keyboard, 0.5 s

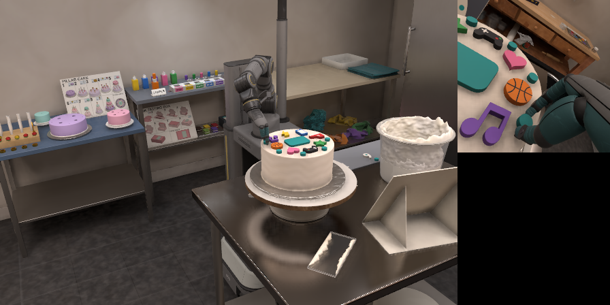R 106 618 1429, 19 98 3, 18 0 -98, 9, tips 13 24 105, 13 53 106, 6 37 52. Base. Camera 895, -2 42 91, 100 4 0

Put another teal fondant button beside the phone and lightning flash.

> z5 thumb 0 -4 0 index 0 5 0 middle 0 -1 4
